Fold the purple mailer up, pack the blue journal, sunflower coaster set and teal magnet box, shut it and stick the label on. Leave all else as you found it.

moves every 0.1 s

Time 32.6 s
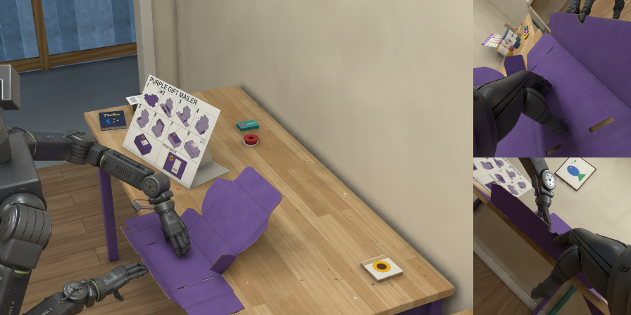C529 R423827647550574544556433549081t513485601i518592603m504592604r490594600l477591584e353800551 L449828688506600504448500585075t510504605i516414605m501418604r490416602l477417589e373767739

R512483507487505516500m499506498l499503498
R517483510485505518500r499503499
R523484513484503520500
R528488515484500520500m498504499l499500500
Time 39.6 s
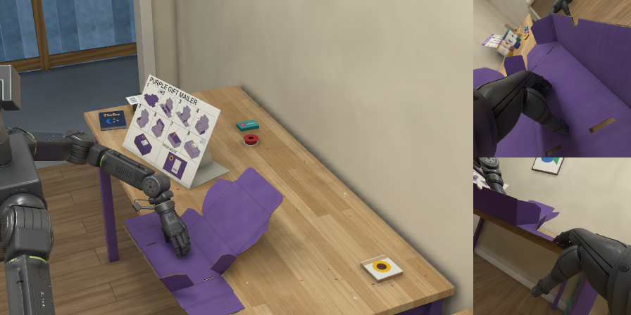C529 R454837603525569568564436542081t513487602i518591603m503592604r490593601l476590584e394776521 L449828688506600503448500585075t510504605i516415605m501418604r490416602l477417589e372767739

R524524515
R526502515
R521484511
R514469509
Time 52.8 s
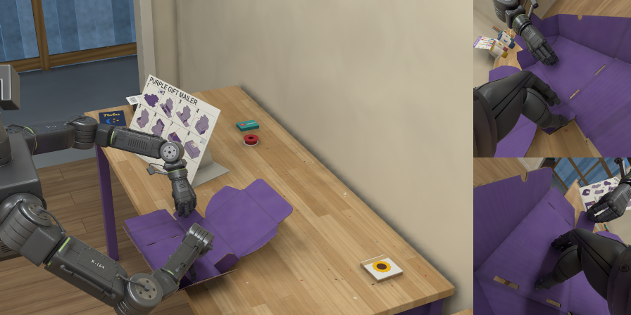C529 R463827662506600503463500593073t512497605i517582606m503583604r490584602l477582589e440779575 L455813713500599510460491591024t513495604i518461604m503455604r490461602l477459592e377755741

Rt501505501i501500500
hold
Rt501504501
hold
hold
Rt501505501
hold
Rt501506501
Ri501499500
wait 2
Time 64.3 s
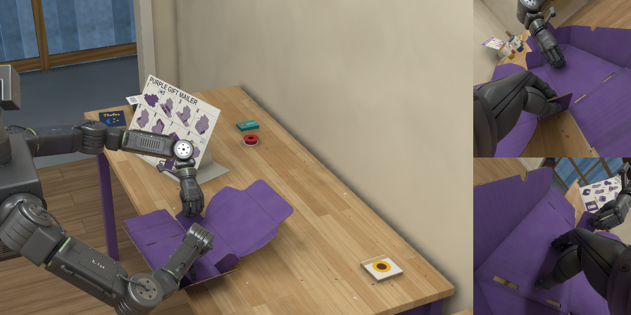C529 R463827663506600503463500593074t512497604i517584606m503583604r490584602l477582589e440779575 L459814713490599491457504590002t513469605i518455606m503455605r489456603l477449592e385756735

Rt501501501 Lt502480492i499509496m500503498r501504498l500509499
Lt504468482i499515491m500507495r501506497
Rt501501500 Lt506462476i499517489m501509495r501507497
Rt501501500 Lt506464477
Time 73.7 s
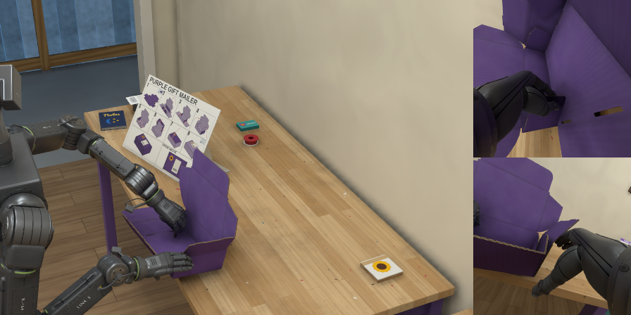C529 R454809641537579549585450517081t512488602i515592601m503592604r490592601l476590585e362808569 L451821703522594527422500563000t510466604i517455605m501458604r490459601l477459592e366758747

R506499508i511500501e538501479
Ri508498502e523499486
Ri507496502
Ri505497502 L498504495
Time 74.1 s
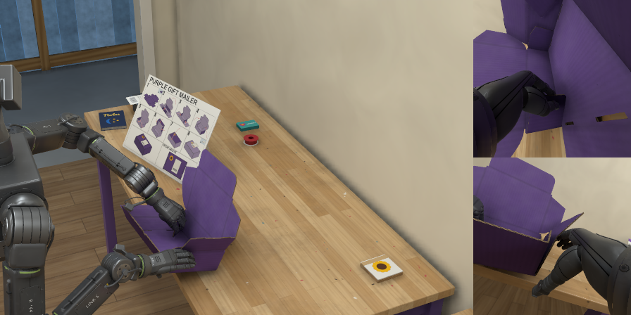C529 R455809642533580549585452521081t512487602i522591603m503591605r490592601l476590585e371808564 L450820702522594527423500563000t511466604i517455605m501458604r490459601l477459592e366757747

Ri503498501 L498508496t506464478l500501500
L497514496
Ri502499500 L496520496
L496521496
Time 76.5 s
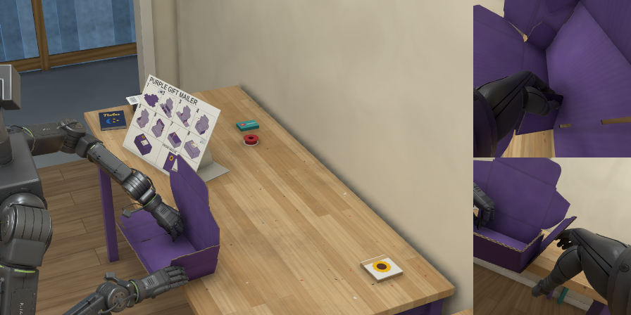C529 R451818632533574558576442530081t512487602i520597599m503591605r490592601l476590585e368801546 L449825701523594527423501564000t512465603i517453606m502458603r490461600l477460592e365760746

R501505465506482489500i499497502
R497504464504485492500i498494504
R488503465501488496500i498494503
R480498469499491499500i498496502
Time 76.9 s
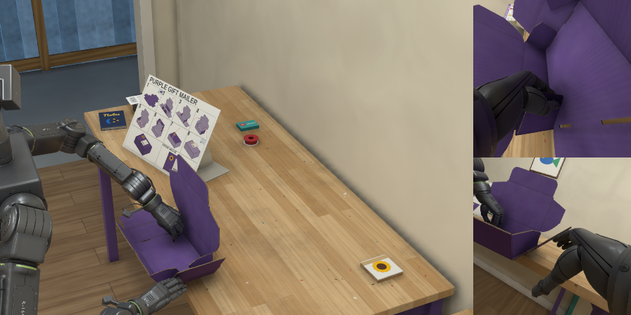C529 R449819621529569566566435539081t512487602i518592603m503591605r490592601l476590585e375789530 L449825701523594527423501564000t512465604i517453606m502458603r490461600l477460592e365760746

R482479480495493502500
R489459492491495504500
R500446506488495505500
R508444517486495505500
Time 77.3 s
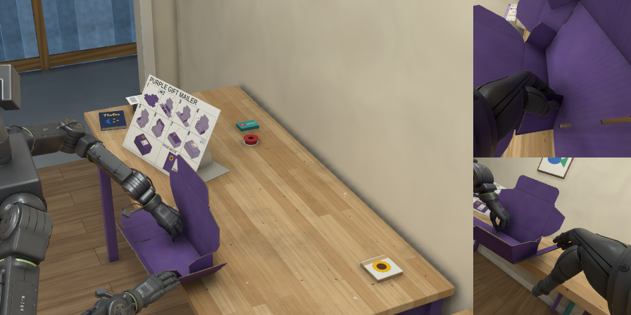C529 R446807618523576561565441548081t512488602i517591603m503591605r490591602l476590585e379777520 L449825701523594527423501564000t512465603i517453606m502458603r490461600l477460592e365760746

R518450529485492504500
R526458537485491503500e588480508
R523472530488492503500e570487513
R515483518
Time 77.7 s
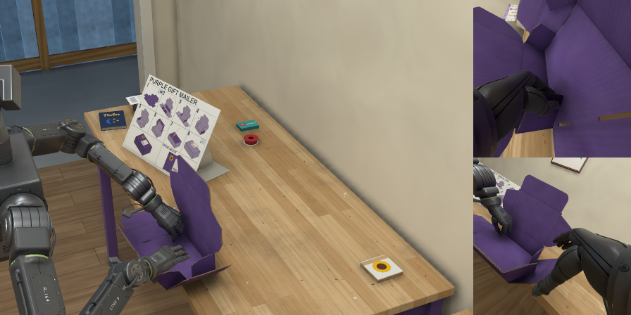C529 R452796628516585551563452561081t512488602i517591603m503591605r490592601l476590585e403771521 L449825700523594527423501564000t512464603i517453606m502458603r490460600l477460592e365760746

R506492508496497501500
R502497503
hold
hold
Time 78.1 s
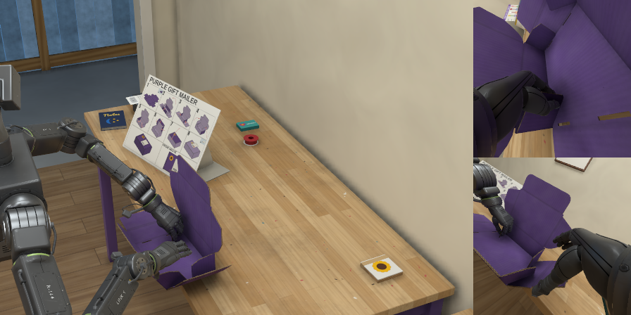C529 R453794629514586549562453563081t512488602i517591603m503591605r490592601l476590585e407770522 L449825700523594527423501564000t512464603i517453606m502458603r490460600l477460592e365760746

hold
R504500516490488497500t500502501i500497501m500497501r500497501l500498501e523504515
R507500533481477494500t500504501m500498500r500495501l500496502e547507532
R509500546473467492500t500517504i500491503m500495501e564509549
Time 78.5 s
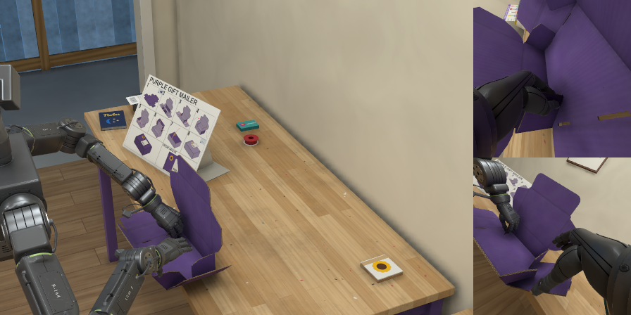C529 R454795632513589544555457571081t512489603i517589604m503589605r490589602l476588586e412771526 L449825700523594527423501564000t512464603i517453606m501458603r490460600l477460592e365760746

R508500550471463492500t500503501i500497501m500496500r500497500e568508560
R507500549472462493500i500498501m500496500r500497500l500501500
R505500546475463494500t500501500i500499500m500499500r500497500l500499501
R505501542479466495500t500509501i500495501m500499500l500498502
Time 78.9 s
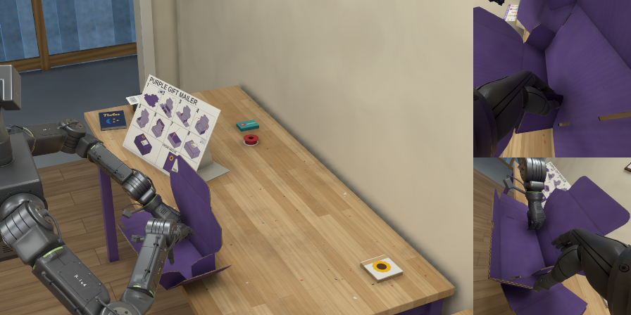C529 R456796646508598520521478595079t512494604i517585605m503585605r490585602l476587586e431774545 L449825700523594527423501564000t512464603i517453606m502458603r490460600l477460592e365760746

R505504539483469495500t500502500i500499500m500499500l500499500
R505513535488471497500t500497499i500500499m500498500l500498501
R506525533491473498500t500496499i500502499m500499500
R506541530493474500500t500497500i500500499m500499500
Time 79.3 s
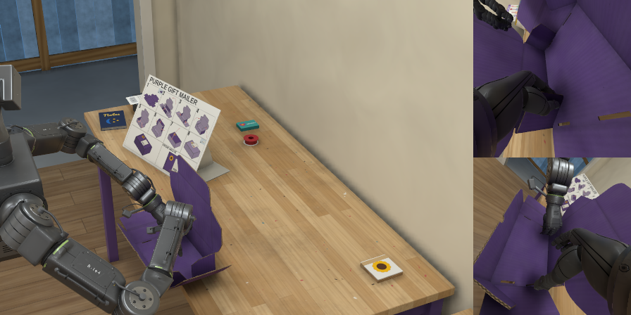C529 R458799657508599507488494599075t512496604i517583605m503584605r490584602l477583589e440774562 L449825700523594527423501564000t512464603i517453606m501458603r490460600l477460592e365760746

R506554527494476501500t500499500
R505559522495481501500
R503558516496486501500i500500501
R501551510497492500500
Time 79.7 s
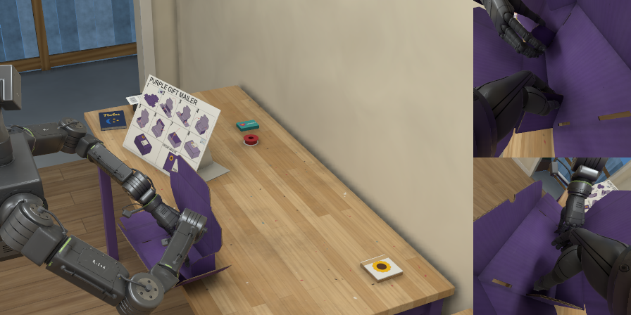C529 R459818665505600502465500594076t512495604i517584605m503584605r490584602l477582589e441778574 L449825700523594526423501564000t512464603i517453606m501458603r490460600l477460592e365760746

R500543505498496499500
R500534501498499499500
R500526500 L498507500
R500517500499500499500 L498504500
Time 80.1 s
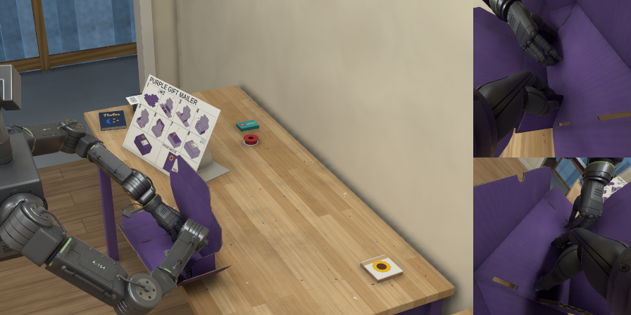C529 R459827666505600501463501593075t512495604i517583606m504583604r490584602l477582589e439781577 L449825700523594527423501564000t512464603i517453606m501458603r490460600l477460592e365760746

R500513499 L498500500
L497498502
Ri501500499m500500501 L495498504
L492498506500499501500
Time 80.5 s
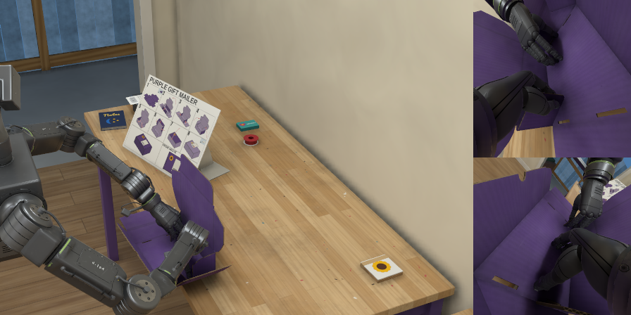C529 R459827666505600503462499593076t513495604i518583605m504583604r490584602l477582589e438781577 L448824701522594526423500564000t512464603i517453606m501457604r490459601l477460592e364760747

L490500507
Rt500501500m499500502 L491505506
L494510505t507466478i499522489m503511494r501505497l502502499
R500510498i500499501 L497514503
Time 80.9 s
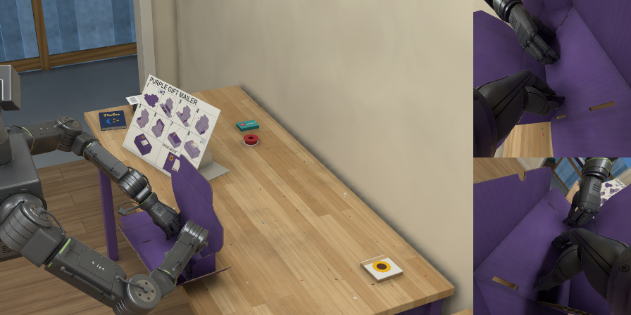C529 R459827666506600503463499593076t513495604i518584605m504583604r490584602l477582589e438781577 L445825702522594527423500564000t511465604i517455605m503456604r490457601l477458592e362759748

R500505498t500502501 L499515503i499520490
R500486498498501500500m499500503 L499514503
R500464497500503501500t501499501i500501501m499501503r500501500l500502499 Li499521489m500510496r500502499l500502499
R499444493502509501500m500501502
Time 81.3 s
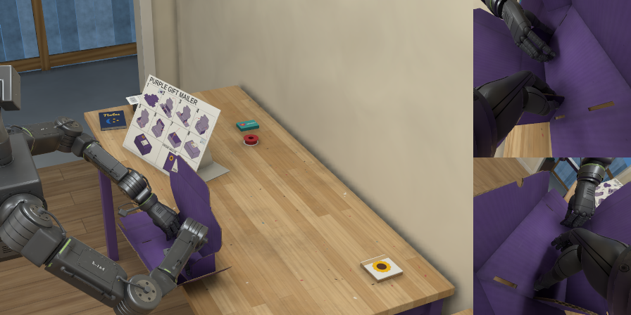C529 R459822665505600503464499593077t513495605i518584606m503585607r490584602l477583588e439781576 L446825702523593527423500564000t511465604i517455605m503456604r490457601l477459592e362760748

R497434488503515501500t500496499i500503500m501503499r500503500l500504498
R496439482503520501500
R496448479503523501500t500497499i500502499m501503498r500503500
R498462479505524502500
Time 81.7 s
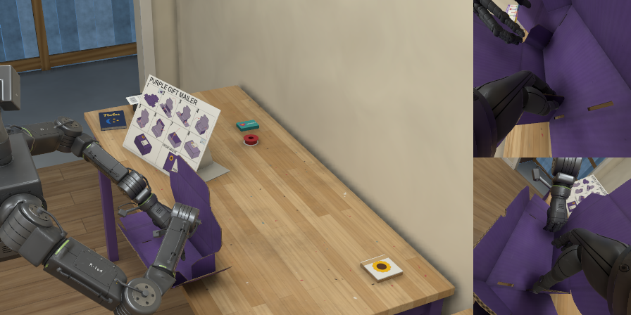C529 R458804660506600505484496599081t513492604i518585606m504588605r490588602l477586587e441776568 L445825702523593527423500564000t511465604i517455605m502456605r490456601l476458592e362760748

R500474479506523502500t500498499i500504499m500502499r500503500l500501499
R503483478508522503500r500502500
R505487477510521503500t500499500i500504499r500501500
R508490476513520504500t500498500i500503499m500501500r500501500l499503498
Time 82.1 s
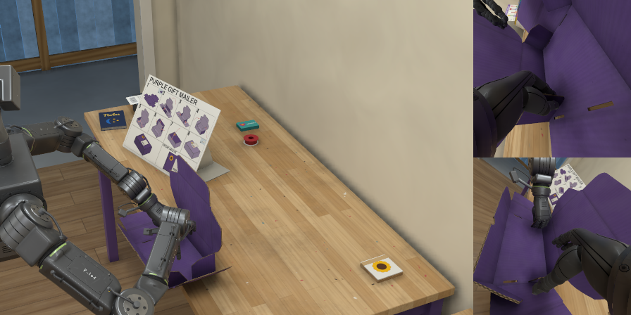C529 R459798653505599513508487599081t513490603i518588605m504589605r490590602l477585587e438775557 L445825702523593527423500564000t511465604i517455605m502456605r490456601l476458592e362760748

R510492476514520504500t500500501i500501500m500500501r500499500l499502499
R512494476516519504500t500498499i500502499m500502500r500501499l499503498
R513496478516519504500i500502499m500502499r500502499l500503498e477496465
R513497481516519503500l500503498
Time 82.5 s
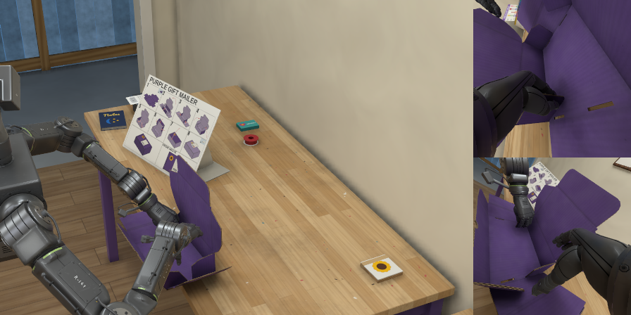C529 R463796646504596528529472592081t513488603i518590604m504591605r490591602l477586587e431775546 L445825702523593527423500564000t511465604i517455605m502456605r490456601l476458592e362760748

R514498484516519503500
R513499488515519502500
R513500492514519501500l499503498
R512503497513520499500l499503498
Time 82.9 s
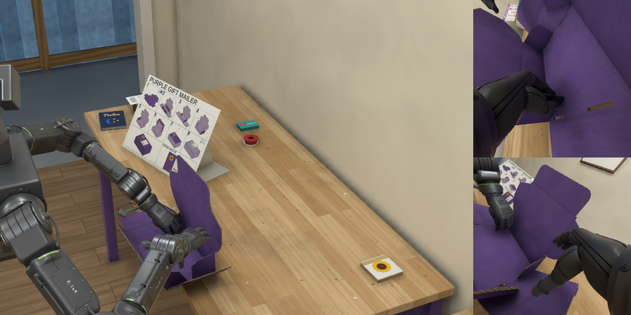C529 R467795643509590542547459578081t513488602i518591603m504592604r490592601l477586586e425775539 L445825702523593527423500564000t511465604i517455605m502456605r490456601l476458592e362760748

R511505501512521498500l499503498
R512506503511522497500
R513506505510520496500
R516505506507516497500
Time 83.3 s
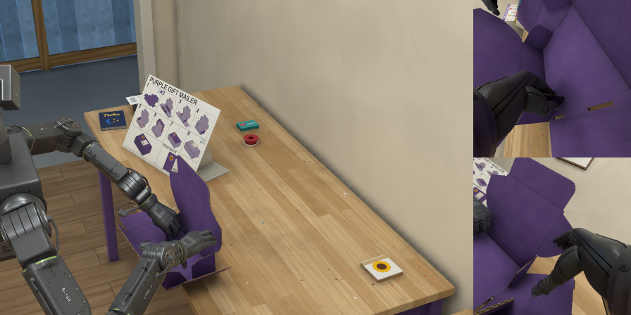C529 R470796643519585549560450563081t513488602i518591603m504592604r490592601l477587586e417785541 L445825702523593527423500564000t511465604i517455605m502456605r490456601l476458592e362760748

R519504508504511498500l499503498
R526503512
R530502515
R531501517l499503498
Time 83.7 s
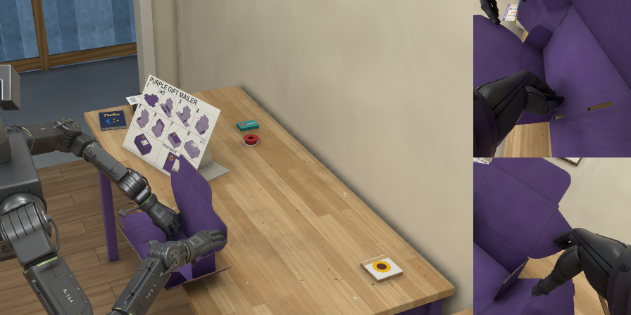C529 R477797646525583550564447556081t513488602i518591603m504592604r490592601l477587586e416790548 L445825702523593527423500564000t511465604i517455605m502456605r490456601l476458592e362760747

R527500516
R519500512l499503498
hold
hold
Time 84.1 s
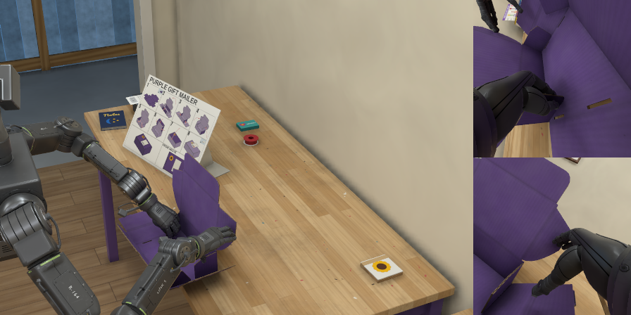C529 R484797650525583550564447555081t513488602i518589604m504591604r490592601l477587586e421790553 L445825702523593527423500563000t511465604i517455605m502456605r490456601l476458592e361760748

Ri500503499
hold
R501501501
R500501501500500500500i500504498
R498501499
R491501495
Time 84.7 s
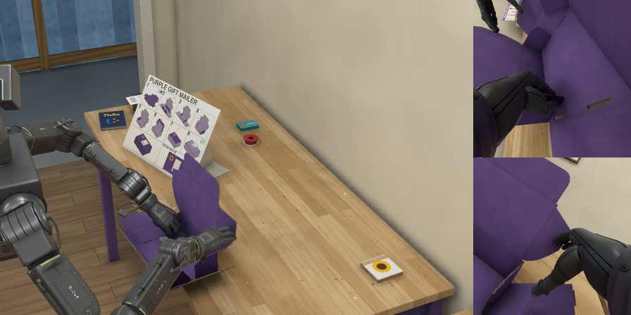C529 R484797650526583550564447555081t513488602i518590603m504591604r490592601l477588586e421790553 L445825702523593527423500563000t511465604i517455605m502456605r490456601l476458592e361760748

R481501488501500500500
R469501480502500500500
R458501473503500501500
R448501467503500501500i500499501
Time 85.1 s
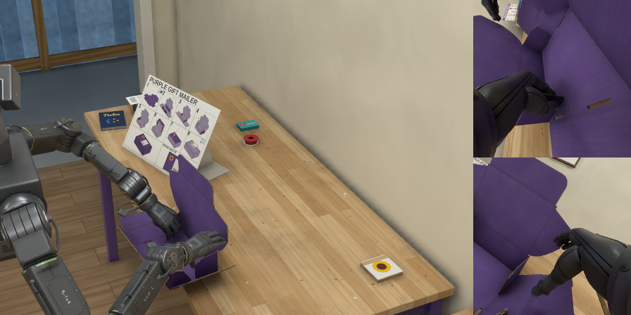C529 R475797643526582552564446554081t513488602i518593602m504591604r490592601l476588585e414790546 L445825702523594527423500563000t511465604i517455605m502456605r490457601l476458592e361760748

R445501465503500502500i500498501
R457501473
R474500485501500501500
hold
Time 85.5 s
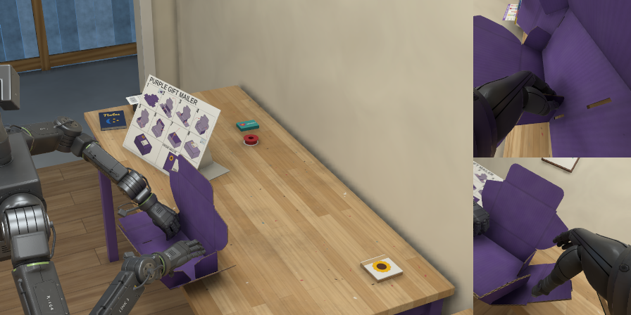C529 R462797635525581553565445552081t513487602i518591603m504591604r490592601l476589585e402788535 L445825702523593527423500563000t511465604i517455605m502456605r490456601l476458592e361760748

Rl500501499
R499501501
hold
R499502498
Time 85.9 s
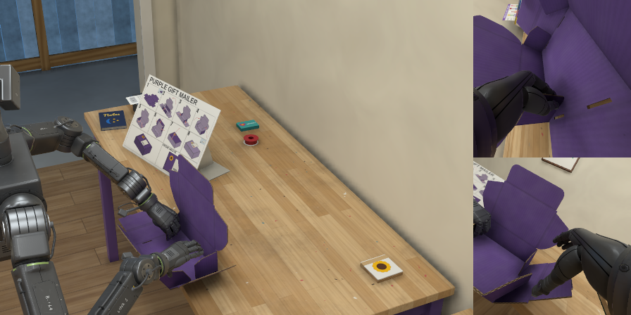C529 R462797634525581553565445552081t513488602i518591603m504591604r490592601l477587586e401788534 L445825702523593527423500563000t511465604i517455605m502456605r490456601l476458592e361760748

R492506482502499501500l499503498 L499514502
R484511464504498501500
R476520451507497501500
R473529449510496501500
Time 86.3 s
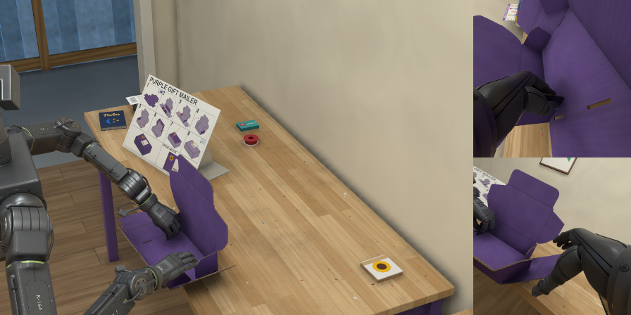C529 R457801624523578558565443551081t513488602i518591603m504591604r490592601l477588586e395781525 L445826702523593527423501563000t511465604i517455605m502456605r490457601l476459592e362760747

R474541453512497500500
R477552459513498499500
R485562469511499498500
R495566480508500498500
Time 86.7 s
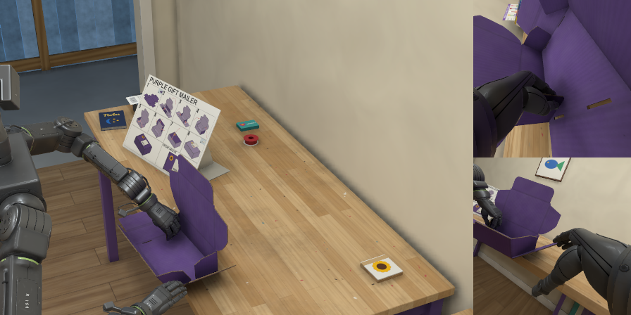C529 R451816612523570568563436544081t513488602i518591603m504591604r490592601l477588585e384774518 L445826702523593527423501563000t511465604i517455605m502456605r490457601l476459592e362760747

R512552494504500498500 L499514503
R526532507501501499500
R529511518500502500500
R523495526499503500500
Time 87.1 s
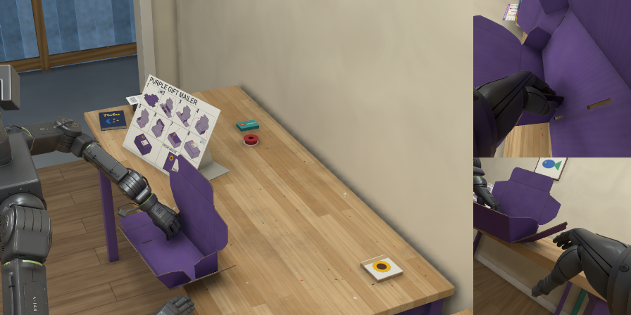C529 R456826612524567570562434542081t513488602i518591603m504591604r490592601l477589585e388780523 L445826702523593527423501563000t511465604i517455605m502456605r490457601l476459592e362760747

R510481532499505500500l500501499
R498471536499506499500
R487468539499509499500
R478471541500512498500
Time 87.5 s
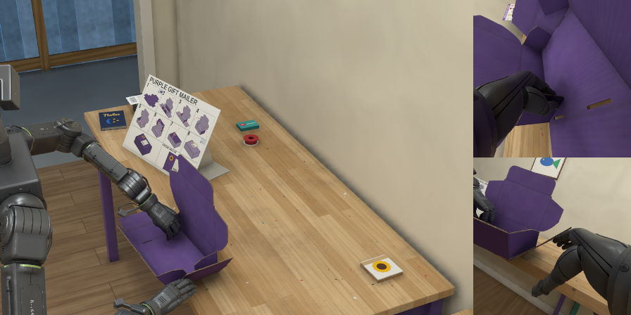C529 R457819622528568568564434539081t513488602i518591603m504591604r490592601l477587586e384788529 L446826702523593527423501563000t511465604i517455605m502456605r490457601l476459592e362760747

R474479541499517497500l499503498
R473486539498521497500
R477491536497524498500
R482494533496524501500
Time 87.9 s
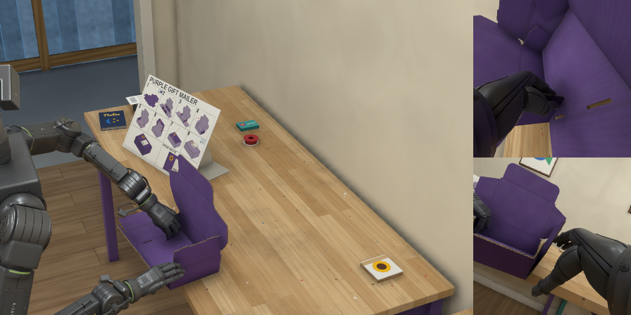C529 R448813635545568558569432525081t513488602i517592603m504591604r490592601l477588585e360802552 L445826702523593527423501563000t511465604i517455605m502456605r490457601l476459592e362760747

R493493529495519507500e453510589
R504491526495513513500i501499501e487509564
R514490522496505516500e521514532 L499511502
R519491518497499516500e543516507 L500507502
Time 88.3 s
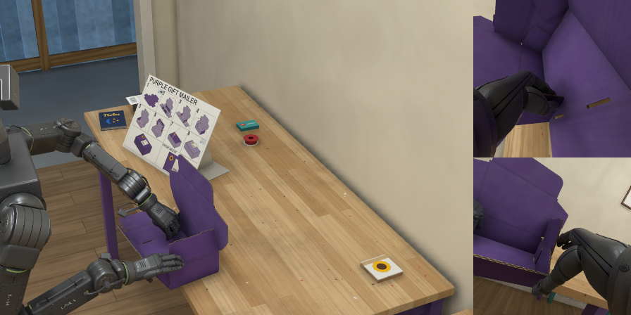C529 R448811642544576549580442518081t513488602i517591603m504591604r490592601l477588585e350805575 L445825702523593527423500563000t511465604i517455605m502456605r490456601l476458592e362760747

R519493515498494513500i502499500e553515490 L501501503
R517494512498492510500e554511481 L502495503
R511496508499493507500e542506481 L501494503
Re528502484
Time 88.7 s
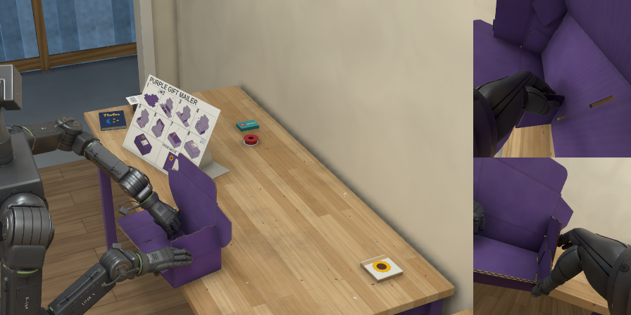C529 R453810646533580550584451524081t513487602i517589604m504591604r490592601l477589585e365809572 L446825703521594527422500563000t512465604i517454606m502456605r490457601l477459591e362759748

Ri502502499l500501499
hold
Ri503503498 L499501498t505465477i498523488m502510494r500501500l501501500
Ri503504498 L499506498
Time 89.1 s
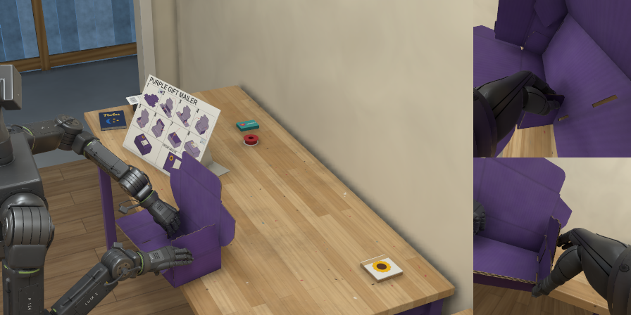C529 R453809646531581550584452525081t512487602i518589604m504591604r490592601l477587586e368809569 L446824704521594527422500563000t512465604i518454606m504456605r490458601l477460591e361759748

Ri502504497l499503498 L498513498
Ri502504497 L497518498
Ri502505496 L497517498t505465478r500502499
Ri502506496
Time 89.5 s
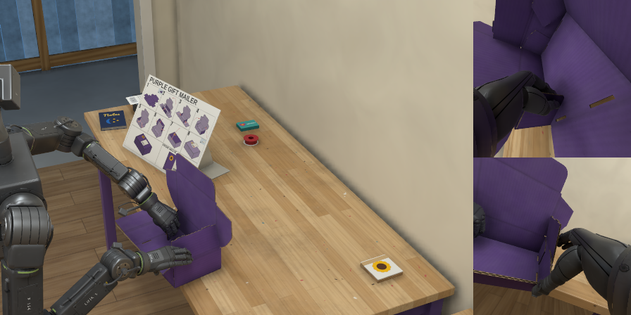C529 R453809646531581550584452525081t513487602i518592603m504591604r490592601l477588585e368809569 L445825703523594527422501563000t512465604i518454606m506457605r490458601l478461591e361760748

Ri502505496
hold
Ri501501500
hold
Ri500498502
